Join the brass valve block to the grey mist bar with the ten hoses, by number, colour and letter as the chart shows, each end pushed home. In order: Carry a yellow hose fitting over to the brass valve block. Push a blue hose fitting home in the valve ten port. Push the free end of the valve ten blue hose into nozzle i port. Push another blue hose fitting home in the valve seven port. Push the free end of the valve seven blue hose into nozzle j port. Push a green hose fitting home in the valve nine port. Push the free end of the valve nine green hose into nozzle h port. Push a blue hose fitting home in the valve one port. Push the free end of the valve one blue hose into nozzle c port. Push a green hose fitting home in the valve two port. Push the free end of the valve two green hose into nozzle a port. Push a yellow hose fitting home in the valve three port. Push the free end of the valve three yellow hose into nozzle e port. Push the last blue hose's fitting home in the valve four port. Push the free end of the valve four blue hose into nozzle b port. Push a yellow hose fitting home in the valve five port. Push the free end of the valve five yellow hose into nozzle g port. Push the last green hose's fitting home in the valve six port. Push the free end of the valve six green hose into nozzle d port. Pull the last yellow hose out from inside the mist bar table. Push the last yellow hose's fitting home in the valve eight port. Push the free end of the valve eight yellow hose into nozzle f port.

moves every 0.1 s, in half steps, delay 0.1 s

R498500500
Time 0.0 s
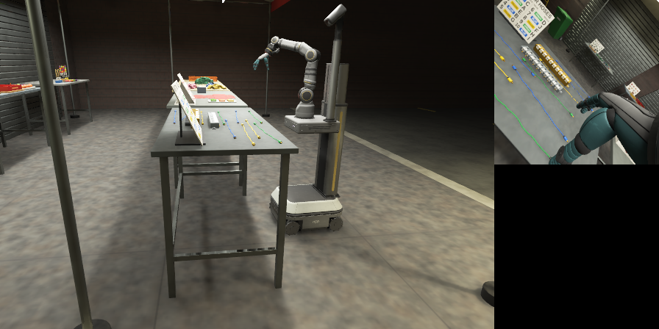C518 R524516854500600500402500478081t513490603i518589604m503590605e609492818

Rm500499500
Ri498500500m500484499
Ri496500500m500463488
Ri496500500m501453468
Ri497500500m502465463
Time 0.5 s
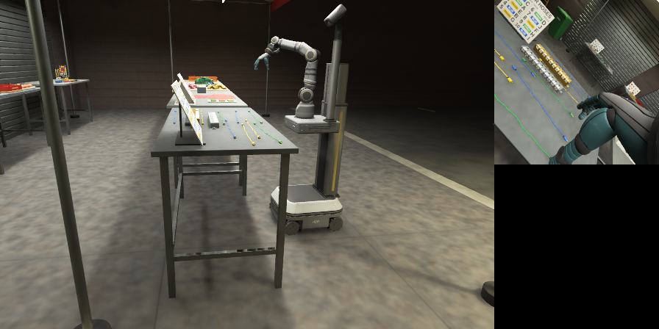C518 R524516854500600500402500479078t513490603i516589604m503571603e609492818

hold
hold
Rm500498494
Rm500500495
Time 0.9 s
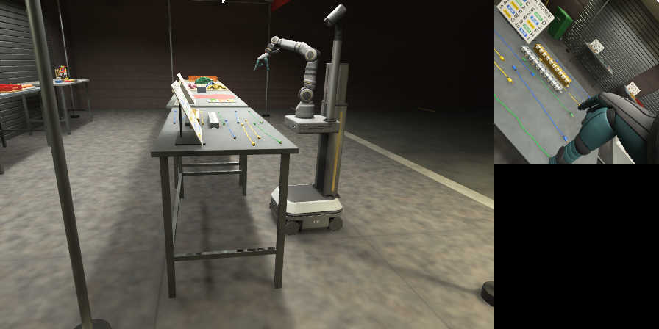C518 R524516854500600500402500479061t513489603i513589604m505537567e609492818

R498496500
R498484500e500484500
R498466500e500466500
R498446500e498450500
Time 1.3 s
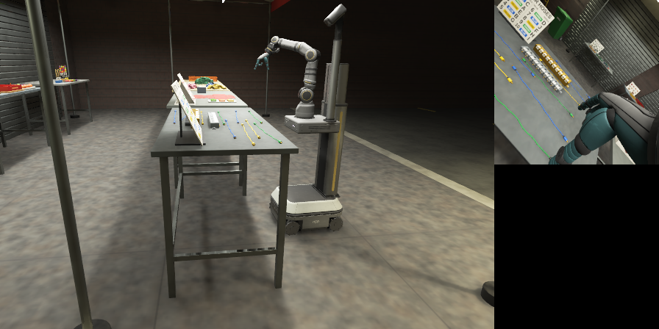C518 R524514853500600500402500478061t513489603i513589604m505537562e609492818

R498434500e496442500
R498432500e496440500
R498432500e498440500
R498438500e500440500
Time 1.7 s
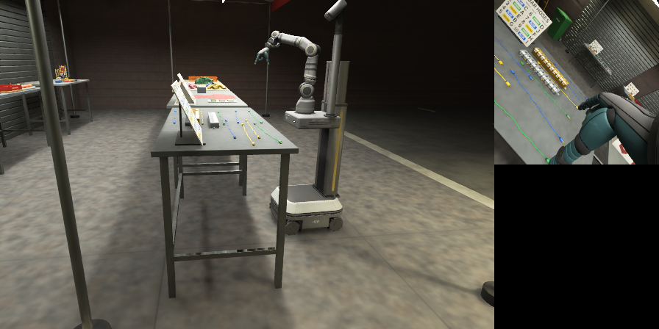C518 R524506853500600500402500479061t513489603i513589604m505537562e609484818

R498442500e500440500
R498442500e500440500
R498442500e500440500
R498446500e502440500
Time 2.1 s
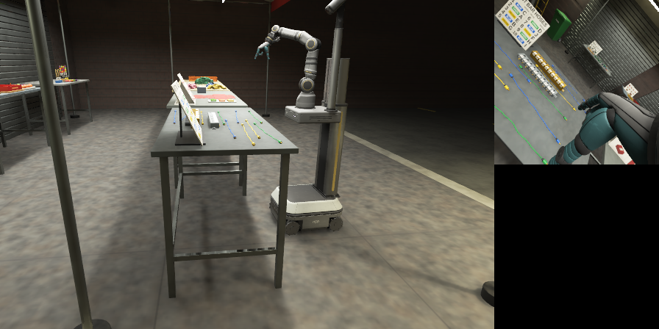C518 R524497853500600500402500479061t513489603i513589604m505537562e609475818

R498460500e504446500
hold
hold
hold
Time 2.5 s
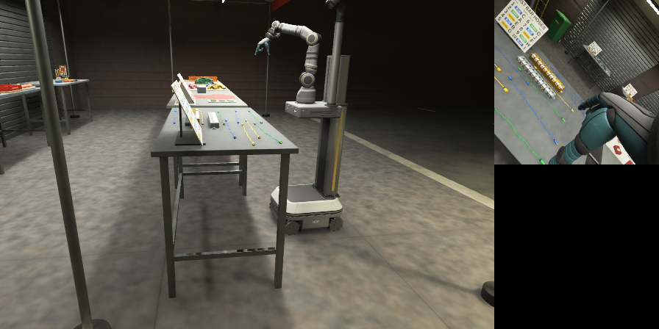C518 R524490853500600500402500478061t513489603i513589604m505537562e609466818

hold
hold
E513506
E536516
E559526
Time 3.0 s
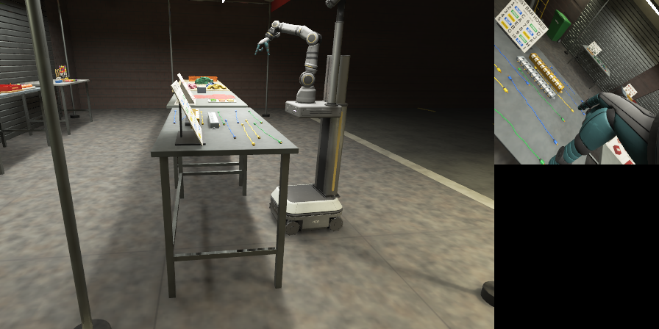C518 R524489853500600500402500478061t513489603i513589604m505537562e609466818

E564528
E548521
hold
hold
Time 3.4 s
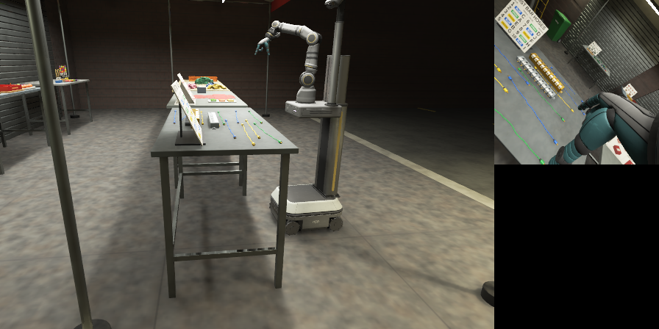C518 R524489853500600500402500478061t513489603i513589604m505537562e609466818

hold
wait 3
B501500500
B507503499
B518507498
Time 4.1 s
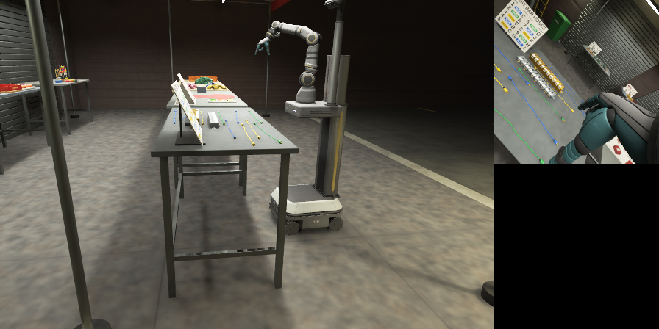C518 R524489853500600500402500478061t513489603i513589604m505537562e609466818

B532512496
B545517495
B554520493
B560522493
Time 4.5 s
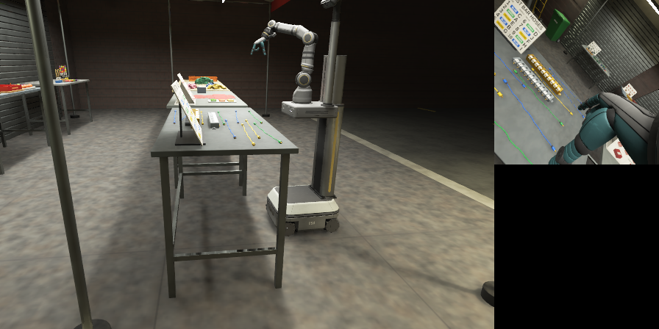C518 R514489848500600500402500479061t513489603i513589604m505537562e599465812

R500498500 B561523493
B560523493
B555521493
B546517494
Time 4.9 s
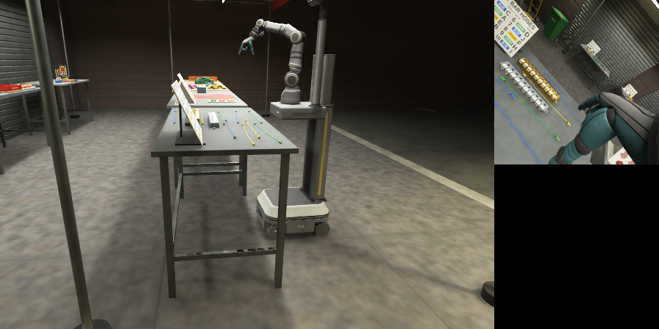C518 R495489837500600500402500481061t513489603i513589604m505537562e577466798

B534513496
B521508497
hold
hold
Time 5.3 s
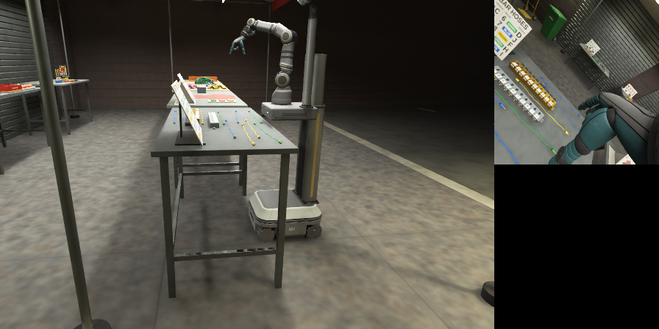C518 R479489828500600500402500483061t513489603i513589604m505537562e564466790

hold
hold
hold
hold
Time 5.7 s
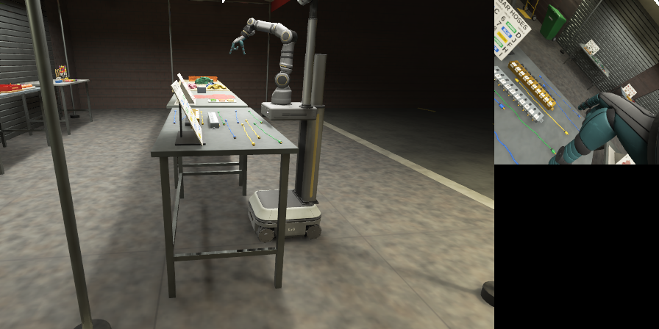C518 R480489829500600500401500483061t513489603i513589604m505537562e563466790

hold
R491494505t500504501i500496501
R480494509t500510501i500491501
R452518523502500500500t500511501i500488501
R423552536506500501500t500513500i500487500
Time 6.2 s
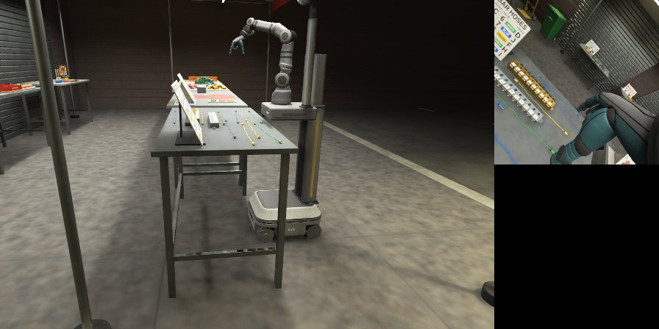C518 R479489829500600500402500483054t513494604i513584605m505537562e562465790

R405590545514500502500t500512500i500487500
R399616546520500503500t500512500i500488500
R402630545526500504500t500513500i500488500
R404638543532500505500t500511500i500490500
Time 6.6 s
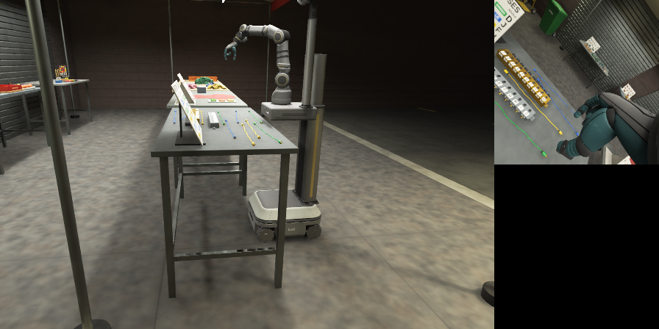C518 R467499835499600505402500482031t513509605i513568605m505537562e552465791

R406642541534500505500t500509500i500495500
R406644541536500506500t500502500i500497500
R406644541535500508500i499500500
R406644541537500508500t501510497i501487497m500500499
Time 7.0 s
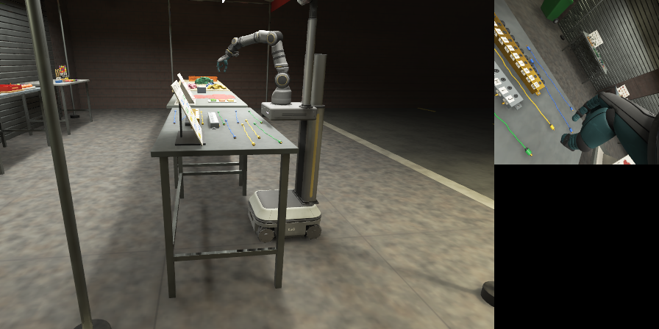C518 R450522843496597523402501482016t513519605i513559605m505537562e541467792

R408644542537500508500t500502500i500499500m500500501
R408644542538500506500t500511497i501490497m500500499
R408644542536502506500t499497501i499505501m500500501
R408646542536500506500
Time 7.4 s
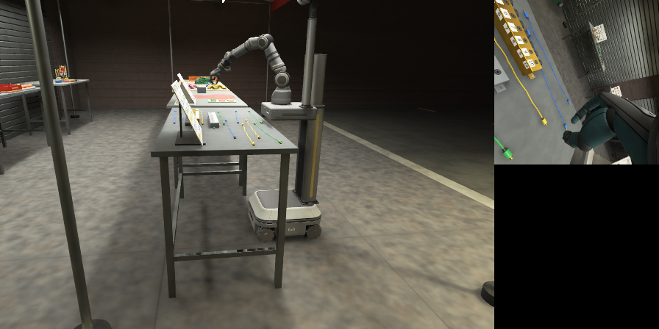C518 R436544849493591540402500482005t513526603i514551604m505537562e526473795

R408646542535500508500
R408646542535500508500
R410644540529500507500
R417638539523500506500
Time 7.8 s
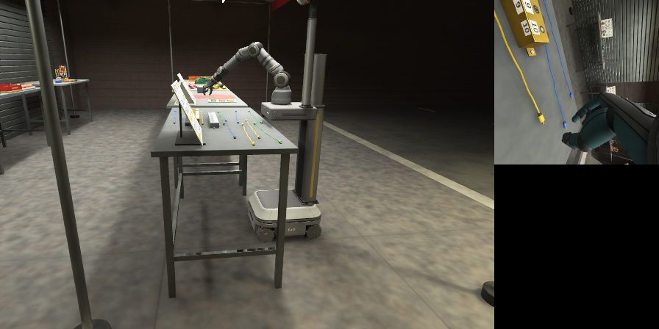C518 R422566856491582556402501483013t512522604i513557605m505537563e511485801

R430618531515500505500
R447592524510500504500
R465562515
R478540509
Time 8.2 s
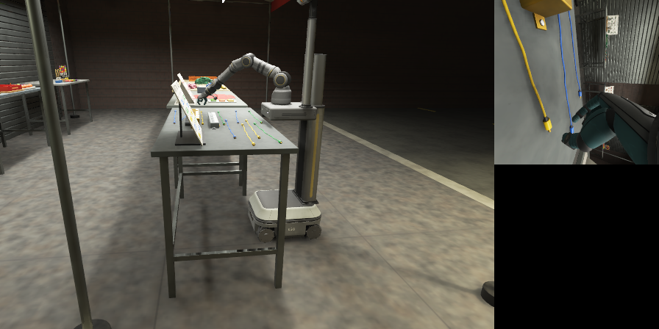C518 R411583861490577563401501483013t512521604i513557605m505537563e500502806

R487522504
R494512501
hold
hold
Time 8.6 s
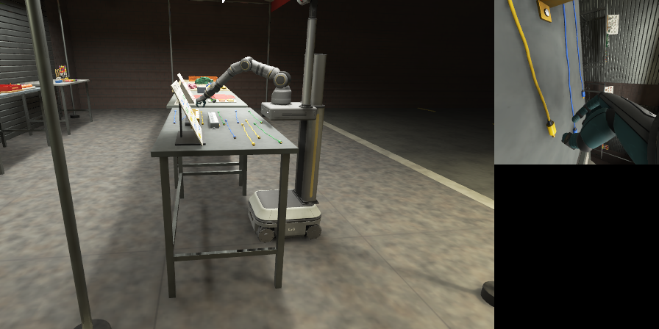C518 R409587862489577563401500483013t512521604i513557605m505537563e498508807

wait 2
R502508502
R501520504
R503532507
R503540509
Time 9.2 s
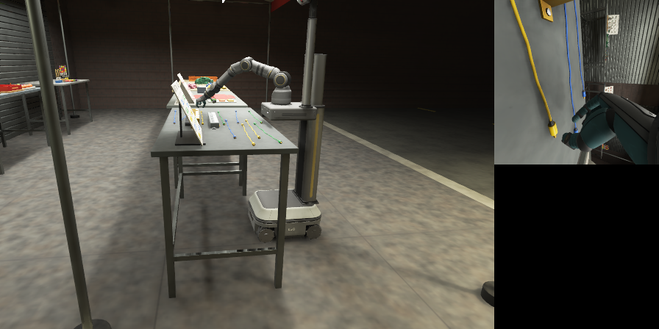C518 R409588862489577563401500483013t512521604i513557605m505537563e498508808

R502538511
R501536508
R499528508
R499520504
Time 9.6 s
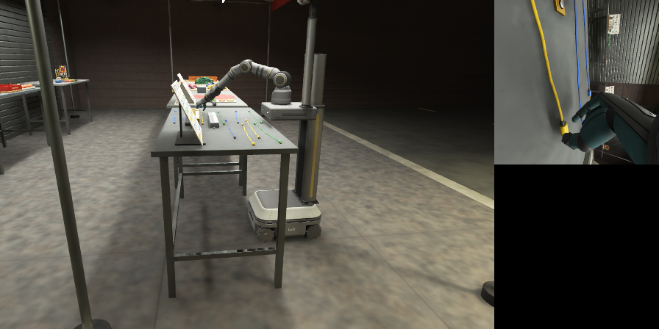C518 R410594864489577563401500483013t512521604i513557605m505537563e498512811

R500512502
hold
hold
R500500500498498500500
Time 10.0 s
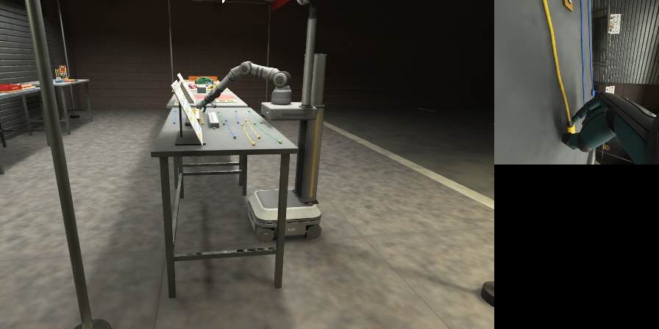C518 R410597864489577563401500483013t512521604i513557605m505537563e498515812

hold
hold
R500498500500500500500
hold
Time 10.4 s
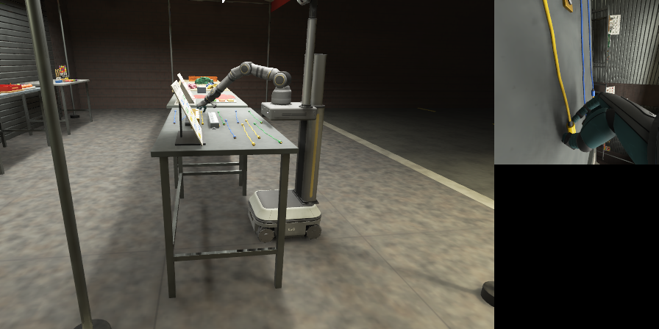C518 R410597864489577562402500482013t512521604i513557605m505537563e498515813

hold
Rt500503500i500498500
R498500500t500506500i500496500
Ri500496500
Rt500505500i500496500
Rt500504500i500496500
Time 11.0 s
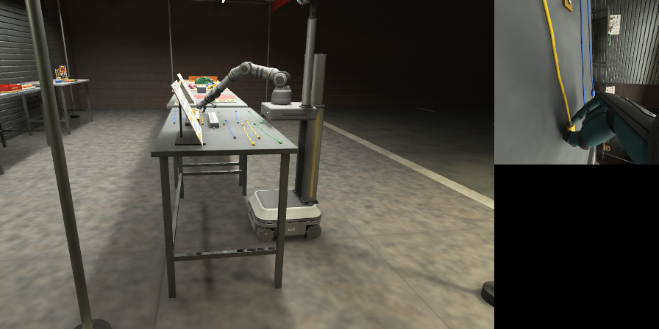C518 R410597864489577563402500482007t512526604i513554605m505537563e498515813

Rt500504500i500495500
Rt500501500i500499500
Rt501506498i501493498m500500499
Rt502512495i502488495m500500497
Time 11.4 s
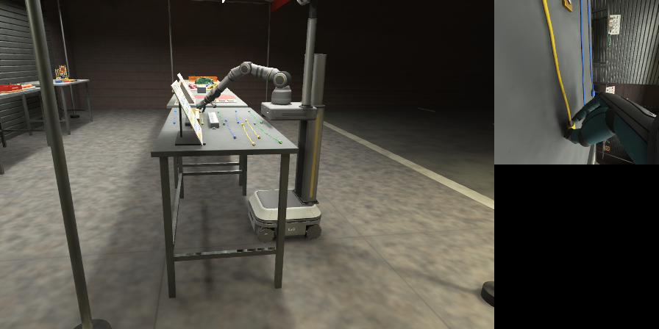C518 R409597864489577563402500482004t512528605i513552606m505537563e498515813

Rt502516494i503485494
Rm500500497
Rt501511497i502490497m500500497
Rt500506498i500494498
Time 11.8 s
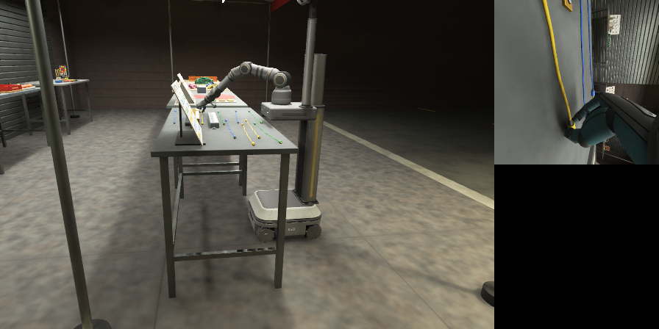C518 R410597864489577563402500482002t513529604i514550605m505537560e498515813

Rt501506498m500500497
Rt501508498i501493498
R500496500t501507498i501494498m500500498
R500492500m500500498
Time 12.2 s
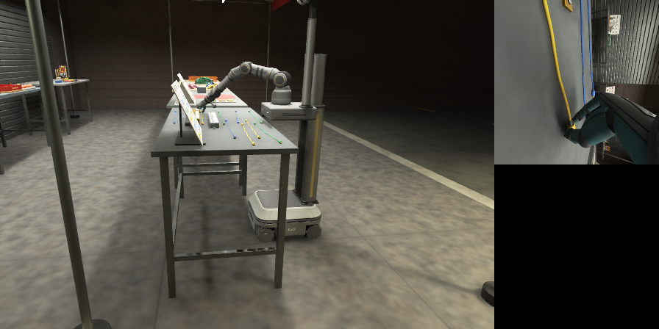C518 R410597864489577563402500482002t513529604i513551605m505537556e498515813

R500482500m500500498
R500470500
R500460500
R500458500
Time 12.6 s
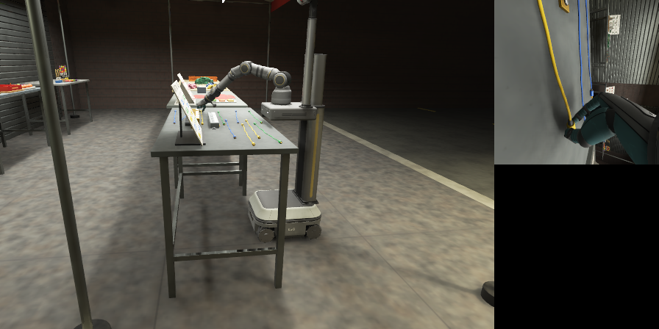C518 R409595864489577563402500482002t513529604i513551605m505537554e498513812

R500468500
R500480500
hold
hold
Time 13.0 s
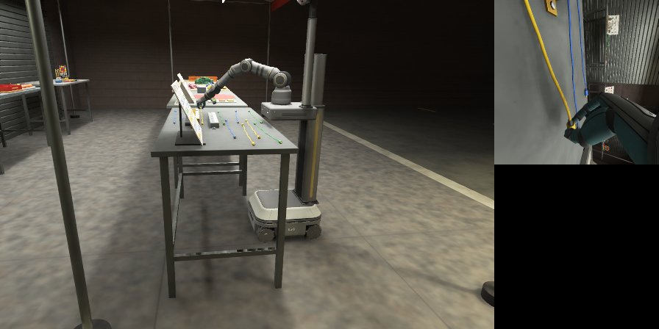C518 R409590864489577563402500482002t513529604i513551605m505537554e498510810

hold
hold
R500488498t501510497i501490497m500501499
R501470496t502511496i502489496
R503428482495504505500t502512496
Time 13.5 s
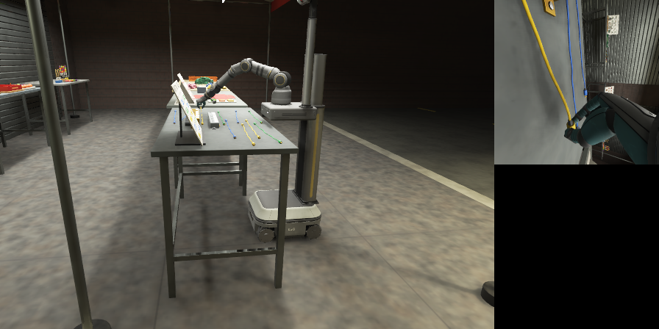C518 R410589864489577563402500482002t513529604i513551605m505537554e498510810

R506390462490508511500i502489496
R511366435481516519500
R518364412473522526500t501513496i502487496
R521376394464530533500t501515495i502485495
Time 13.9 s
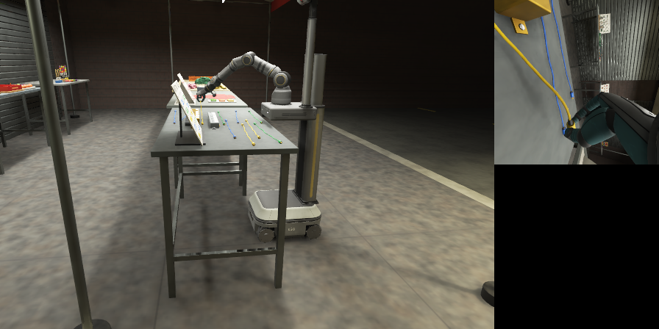C518 R410576860487579560401495485002t513529604i513551605m505538553e501500805

R525388385459534538500t502518493i503482493e568402442
R523398382455536541500t503520492i504480491e573414451
R525406383452538543500t503522490i504478489e575424462
R525410385452538543500t503525489i505476488e575434464
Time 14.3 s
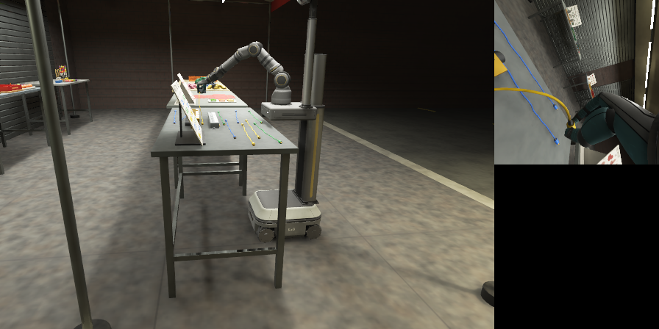C518 R413558843480586546403475504002t513530604i513550605m505538553e511484796

R525412385453538541500
R525412385453538541500
R525412386454538543500t504525488
R525414386454538543500
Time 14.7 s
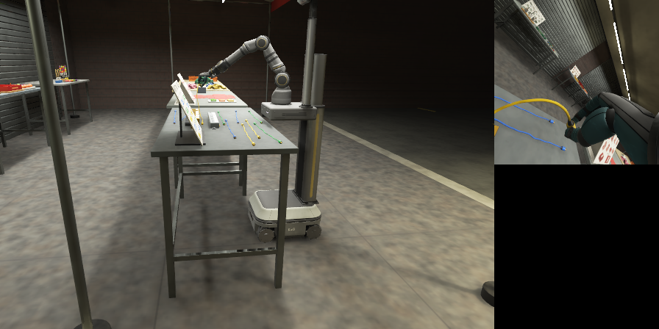C518 R417543822466590527416458534001t512530604i513550605m505538553e522474791

R525414386454538543500
R523414386454538543500
R523414386454536543500
R523416384454536543500
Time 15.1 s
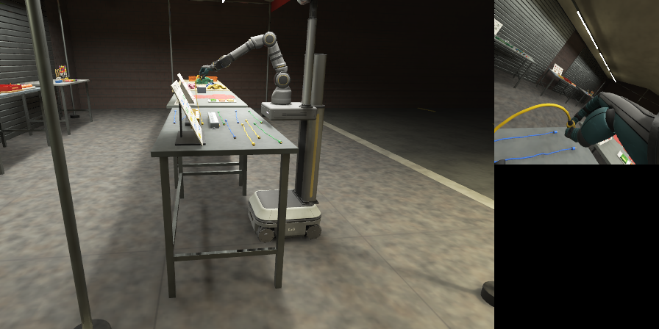C518 R420531807451586515434452558001t513530604i513550605m505538553e532469786

R523414384454536543500
R523416384452538543500
R523414384452538543500
R523416384452538543500
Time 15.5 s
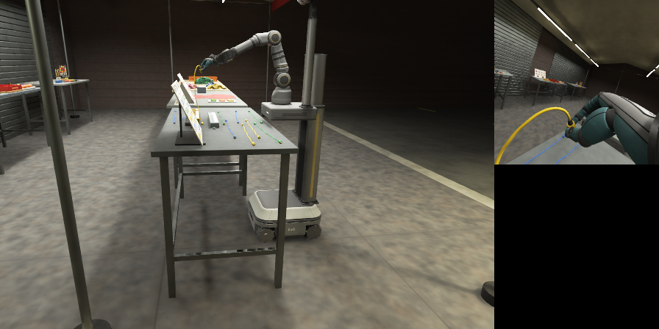C518 R423516786433574505461458582001t512530604i513550605m505538553e538467783

R523416382454538543500
R522416380454538543500
R522412376454538543500
R523408372457536540500
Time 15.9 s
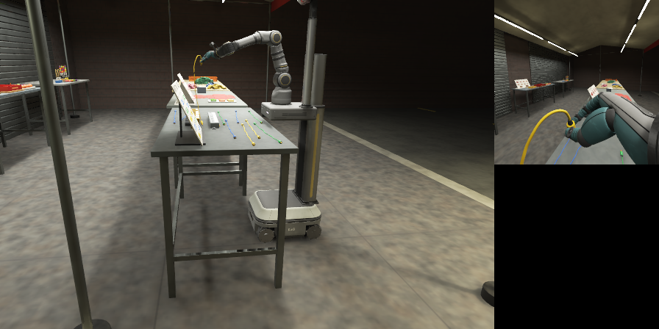C518 R427502768418558504487475596001t512530604i513550605m505538553e538468779

R523406370461532538500
R522410376469526531500
R520422392476520524500
R514444437483512516500
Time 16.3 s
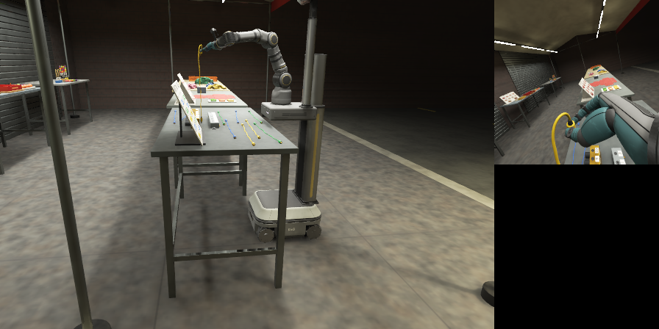C518 R430487749410542508506494600001t512530604i513550605m505538553e531471772

R510468489
R510484560
R513490618500498500500t503518493i503482493m500500499
R517492657t502511496i501490496
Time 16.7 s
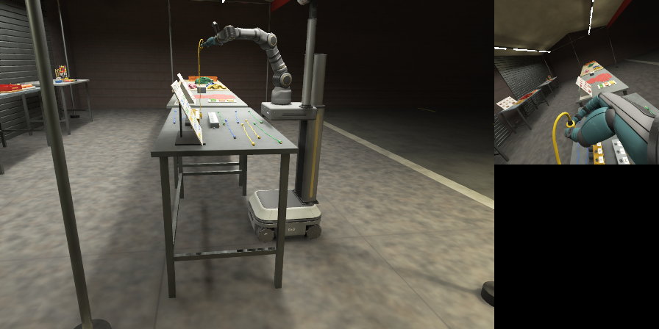C518 R432482745408539509510500599001t512530604i513550605m505538553e529473769

R520494677500496498500t502513495i502487495
R521494684499496496500t503516494i503484494
R521496684499496496500t503519492i503481492
R521494684499494494500t504521491i504479491
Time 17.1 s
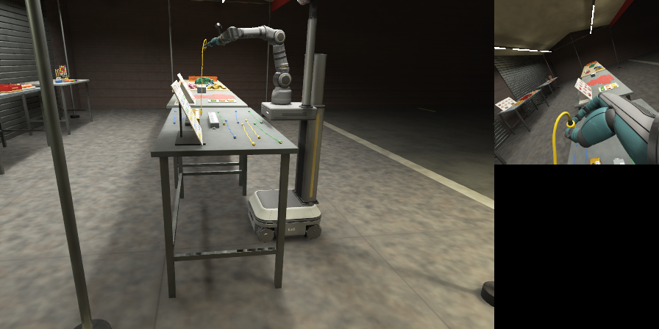C518 R434481773408539507508500600002t512530604i513551605m505538552e543467780

R521494684499494494500t504523490i505477489
R520494686499492494500t504525489i505476488
R520494676501492496500
R515494630
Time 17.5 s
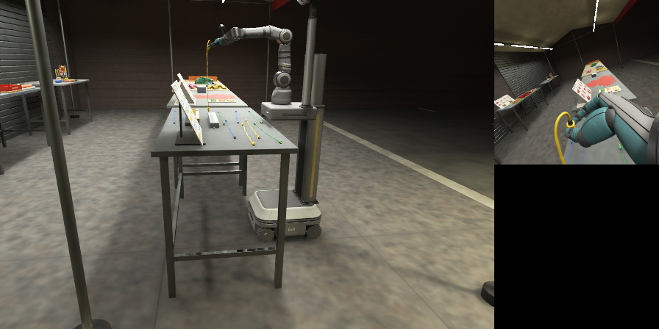C518 R437480797409542505505500600001t513530604i513550605m505538552e555465786

R510496577500496498500
Rt504522490i504479490
Rt503514495i503486495
Rt502511496i501489496
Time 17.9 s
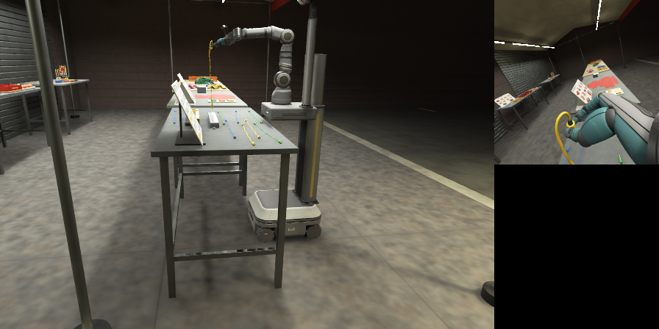C518 R439480813410543502502499600001t513530604i513550605m505538552e560465787

Ri501489496
hold
hold
R498500502
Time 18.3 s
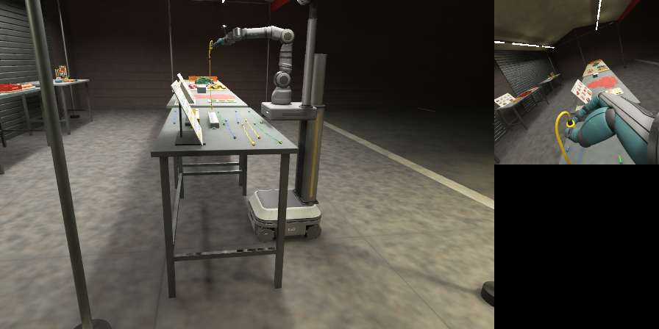C518 R439480814410543502502499600002t513530604i513551605m505538552e560465787

R496500501
hold
hold
hold
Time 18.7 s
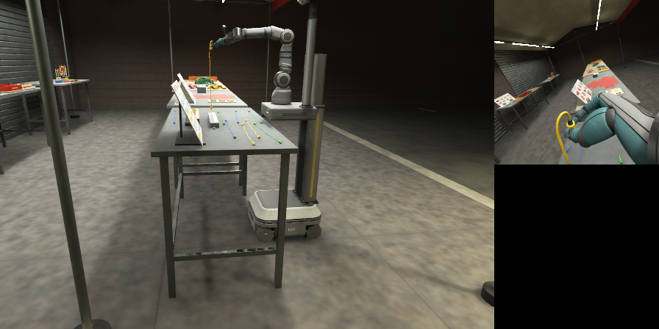C518 R439480814410543502502499600002t513530604i513551605m505538552e560465787

hold
hold
hold
Re500502514
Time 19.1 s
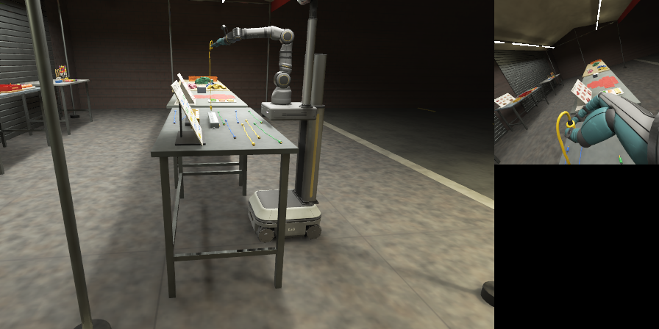C518 R438480814410543502502499600002t513530604i513551605m505538552e560465787

Re498502522
Re499502528
Re497502530
Re497502530
